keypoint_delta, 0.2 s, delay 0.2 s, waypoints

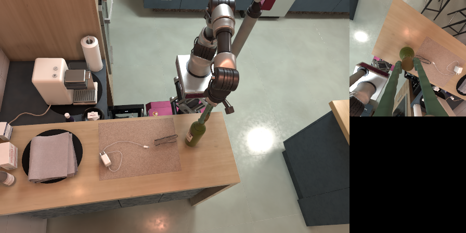R 258 878 462, -1 100 -3, -64 -3 -77, 32. Camera 2219, 13 88 45, 99 -14 0

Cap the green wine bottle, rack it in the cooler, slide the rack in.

R498517497489499474518502537
